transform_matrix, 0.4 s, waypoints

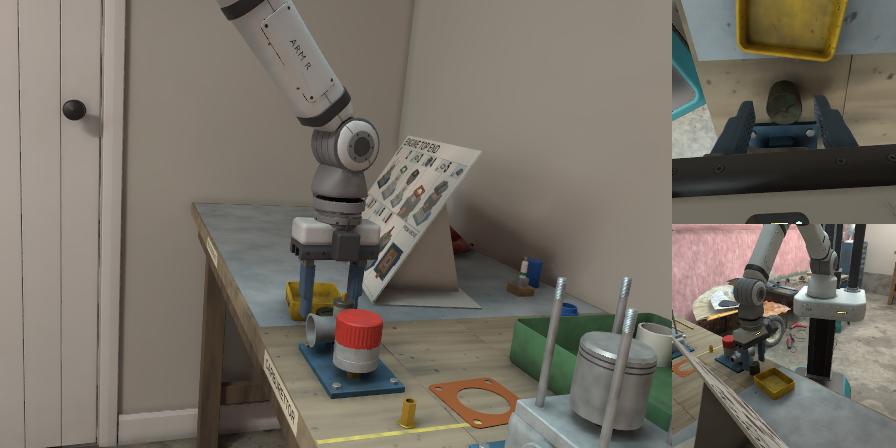R 644 -127 42, -1 0 -100, 93 -38 0, 56. Camera 123 -641 307, 70 69 -20, 71 -69 10
matrix: 0.378 0.926 -0.005 0.644 0.926 -0.378 -0.004 -0.127 -0.005 -0.003 -1.000 0.042; gripper: 0.056

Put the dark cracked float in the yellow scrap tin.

matrix: 0.378 0.926 -0.004 0.644 0.926 -0.378 -0.004 -0.127 -0.005 -0.003 -1.000 0.040; gripper: 0.016
